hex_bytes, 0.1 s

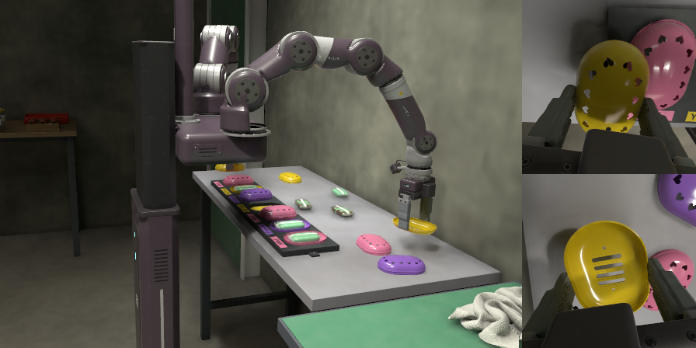R 430 440 1325, 1 100 0, -78 1 -62, 84. L -118 442 1990, 0 100 1, 18 1 -98, 72. Base. Camera 520, 1 23 97, 100 -3 0

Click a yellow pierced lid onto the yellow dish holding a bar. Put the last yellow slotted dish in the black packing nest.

6D282F8018027F77462658489328098007FA7B643C800800800
